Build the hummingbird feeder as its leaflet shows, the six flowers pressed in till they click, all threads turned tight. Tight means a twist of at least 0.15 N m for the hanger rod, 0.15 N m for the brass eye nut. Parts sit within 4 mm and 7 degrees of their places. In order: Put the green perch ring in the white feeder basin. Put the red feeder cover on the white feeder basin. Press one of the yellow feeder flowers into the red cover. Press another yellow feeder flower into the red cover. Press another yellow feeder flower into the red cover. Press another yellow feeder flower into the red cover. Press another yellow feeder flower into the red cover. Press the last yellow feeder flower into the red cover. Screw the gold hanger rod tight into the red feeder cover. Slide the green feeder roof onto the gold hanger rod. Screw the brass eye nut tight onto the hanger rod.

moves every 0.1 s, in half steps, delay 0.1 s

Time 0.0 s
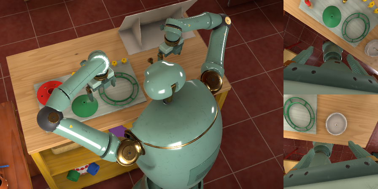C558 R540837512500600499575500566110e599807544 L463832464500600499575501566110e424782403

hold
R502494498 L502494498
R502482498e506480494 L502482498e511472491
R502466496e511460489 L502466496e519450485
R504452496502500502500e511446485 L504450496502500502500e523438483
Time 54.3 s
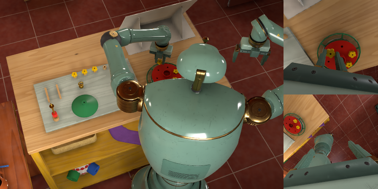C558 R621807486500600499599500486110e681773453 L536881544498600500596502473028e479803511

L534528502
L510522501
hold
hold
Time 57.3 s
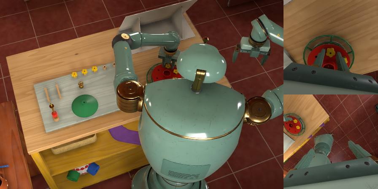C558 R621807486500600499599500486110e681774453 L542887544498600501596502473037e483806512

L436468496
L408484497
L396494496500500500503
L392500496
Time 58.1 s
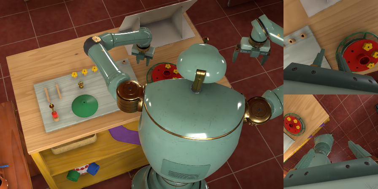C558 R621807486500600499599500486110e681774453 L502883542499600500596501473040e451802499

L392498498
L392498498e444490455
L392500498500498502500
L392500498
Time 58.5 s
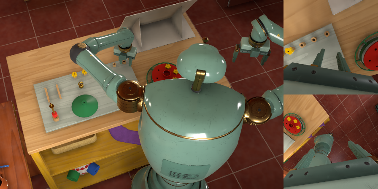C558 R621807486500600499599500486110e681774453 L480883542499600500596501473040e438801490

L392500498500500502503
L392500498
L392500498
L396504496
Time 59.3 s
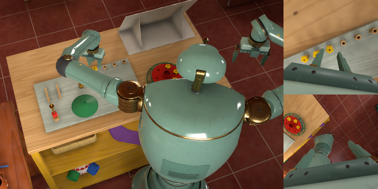C558 R621807486500600499599500486110e681774453 L443888541499600499596501473043e428803477

hold
hold
hold
L502508498
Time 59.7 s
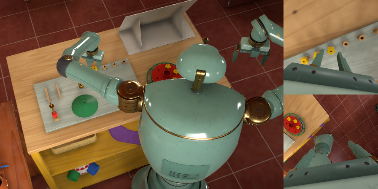C558 R621807486500600499599500486110e681774453 L443889541499600500596501473043e428803477

L504518498502498500500
L502524498
L500522498
hold
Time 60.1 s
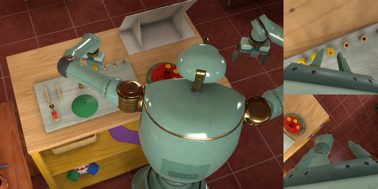C558 R621807486500600499599500486110e681774453 L443893540498600500597502474043e429805477

hold
hold
L502500498500500502460
L502500500500500500460
L500500500500500500463
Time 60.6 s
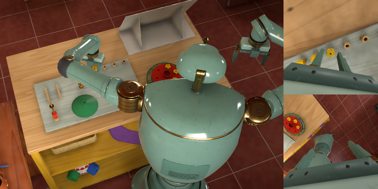C558 R621807486500600499599500486110e681774453 L444894540498600500597502474028e429805478

hold
hold
hold
L500478498
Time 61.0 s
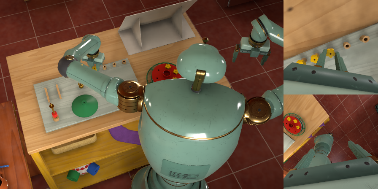C558 R621807486500600499599500486110e681774453 L444894540498600500597502474028e429805478

L504458498e492478492
L520438495
L543434488
L573454480
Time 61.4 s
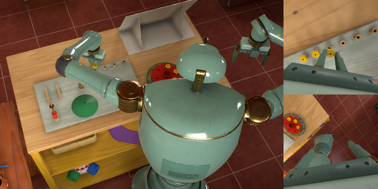C558 R621807486500600499599500486110e681774453 L448883539498600501597502474028e427800475

L596480475
L606496472
L608500472498500498500
L608500470e526494538
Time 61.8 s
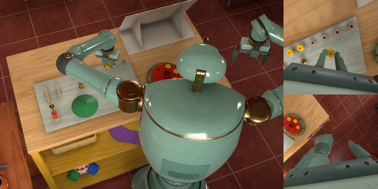C558 R621807486500600499599500486110e681774453 L468880534497600501597503474028e430800479

L608500470e532496542
L608498472e539502546
L608500472498502498500e543502549
L606498472
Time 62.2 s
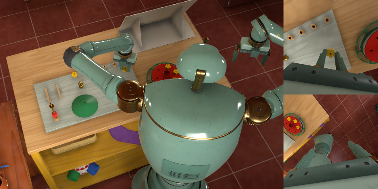C558 R621807486500600499599500486110e681773453 L491880529498600500597502474028e438799489

L606498472
L606498472
L606500470
L606500472
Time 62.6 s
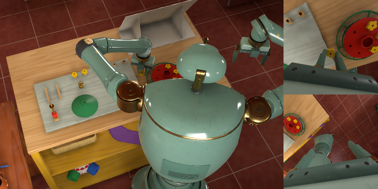C558 R621807486500600499599500486110e681774453 L513880524498600501596503474028e451800500

L604500472498500498500
L600504474
L592510475
L563520482
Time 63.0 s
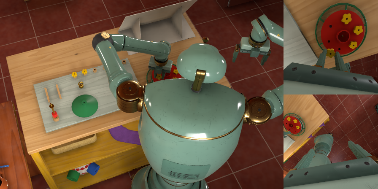C558 R621807486500600499599500486110e681774453 L534882518498600500597502474028e468801508

L533528490
L510522497
hold
hold
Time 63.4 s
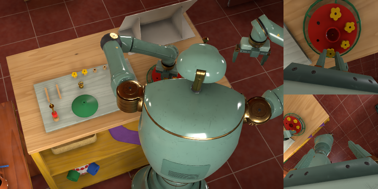C558 R621807486500600499599500486110e681774453 L538886517498600500597502474028e472804509

hold
L500508500
L498516502
L498520500
L500518500
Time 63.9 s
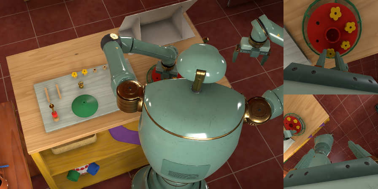C558 R621807486500600499599500486110e681774453 L538888518498600500597502474028e472806509

L500512500
hold
hold
hold
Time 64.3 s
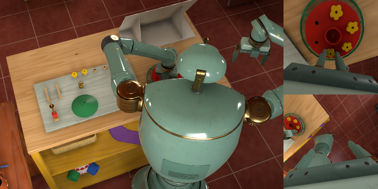C558 R621807486500600499599500486110e681774453 L538890518498600500596502474028e473807509

L500508498
L500516498
L500518500
L500522500
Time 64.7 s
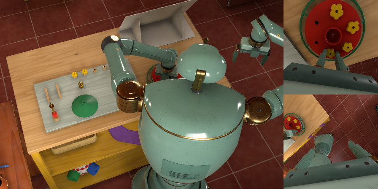C558 R621807486500600500599500486110e681774453 L538891518498600501596502474028e473808509

hold
L500522500
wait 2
L500512500
L500502498498500500510
L500500498498500500509
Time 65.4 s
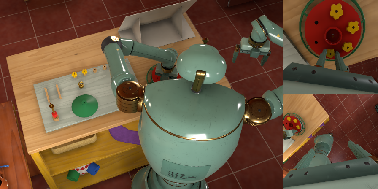C558 R621807486500600499599500486110e681774453 L538891517498600500596502474038e473808509

hold
hold
L500498500
hold
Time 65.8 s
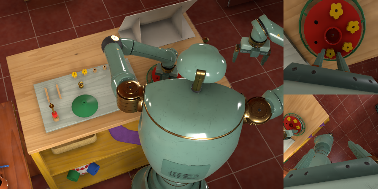C558 R621807486500600500599500486110e681774453 L538891517498600500596502474037e473808509

hold
hold
L500480500
L494462500
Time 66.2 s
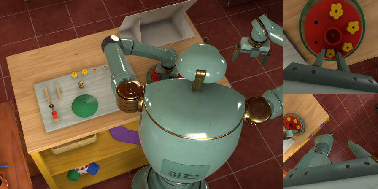C558 R621807486500600499599500486110e681774453 L538890518498600500596502474037e473807509

L468458504
L435468510
L411482515502500500500
L399494516502500500503
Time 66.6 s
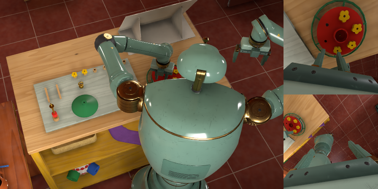C558 R621807486500600499599500486110e681774453 L527883520499600500596501474037e461802505

L395500518
L395500518
L395500518
L395500518500500502500
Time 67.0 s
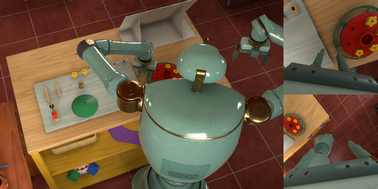C558 R621807486500600499599500486110e681774453 L505883523499600500596501474040e444801495

L395500518
L395500518
L395500520
L395500520502500502500
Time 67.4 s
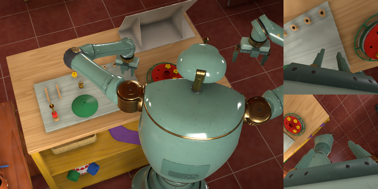C558 R621807486500600499599500486110e681774453 L483883527499600500596501474040e433801483

L395500518e467490454
L395500518
L395498520
L393500518500500502503
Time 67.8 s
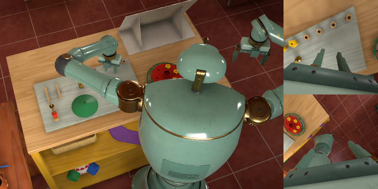C558 R621807486500600500599500486110e681774453 L461883530499600500596501474040e426800474

L393500518
L395500518
L399506518
L409512517502500502500
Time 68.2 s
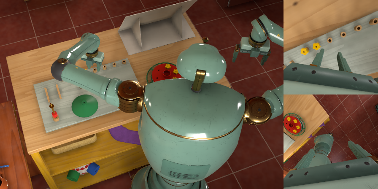C558 R621807486500600500599500486110e681774453 L439884534499600500596501474043e424800469

L439522511
L468530504
L490520501
hold
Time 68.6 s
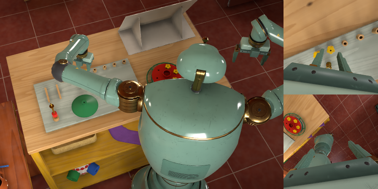C558 R621807486500600499599500486110e681774453 L430889535498600500596502473043e425802470

L500500500
hold
hold
L504510498
L504518498
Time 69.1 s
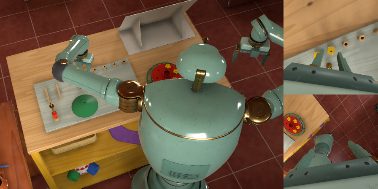C558 R621807486500600499599500486110e681774453 L430889535498600500596502473043e425802470

L504524498
L502522498
hold
L500504498
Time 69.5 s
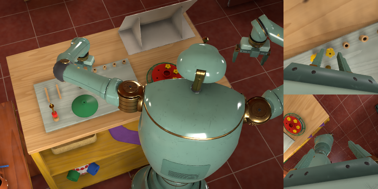C558 R621807486500600499599500486110e681774453 L431894535498600500596502473043e426804472

L500500500500498500500
L500500500500498500460
L500498500500500500460
L500498498500500500471
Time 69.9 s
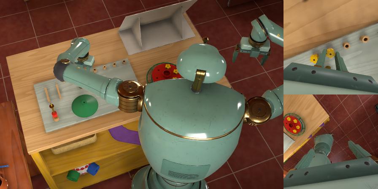C558 R621807486500600499599500486110e681774453 L431894535498600500597502474028e426804472

hold
hold
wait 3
L500478500
L504456500
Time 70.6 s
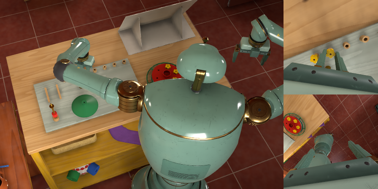C558 R621807486500600499599500486110e681774453 L431892535498600500597502474028e425803471

L522438499
L546434501e494476494
L576454502e503480510
L600480504
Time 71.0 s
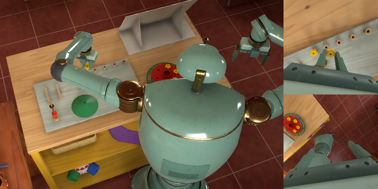C558 R621807486500600499599500486110e681774453 L442880536498600501597502474028e424799470

L612498502498502498500
L614500502
L614498502
L612498502
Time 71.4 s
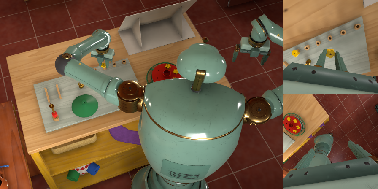C558 R621807486500600499599500486110e681774453 L466880537498600500596502474028e429799478

L612498502
L612500502e547494557
L610500502e555496559
L610498502
